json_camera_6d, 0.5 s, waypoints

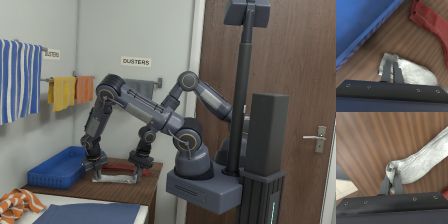R -151 318 1508, -24 95 20, -89 -30 35, 9. L -335 307 1494, 1 83 55, 84 -31 45, 6. Base. Camera 552, 8 -99 -13
{"right": {"position": [-0.151, 0.318, 1.508], "rotation": [-0.392, 0.096, -0.915, -0.888, -0.298, 0.349], "gripper": 0.009}, "left": {"position": [-0.335, 0.307, 1.494], "rotation": [-0.540, -0.459, 0.705, 0.842, -0.305, 0.446], "gripper": 0.006}, "base": [0.000, 0.000, 0.000]}

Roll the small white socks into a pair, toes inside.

{"right": {"position": [-0.152, 0.302, 1.506], "rotation": [-0.337, 0.101, -0.936, -0.932, -0.178, 0.316], "gripper": 0.006}, "left": {"position": [-0.332, 0.310, 1.495], "rotation": [-0.528, -0.511, 0.678, 0.849, -0.310, 0.427], "gripper": 0.008}, "base": [0.000, 0.000, 0.000]}
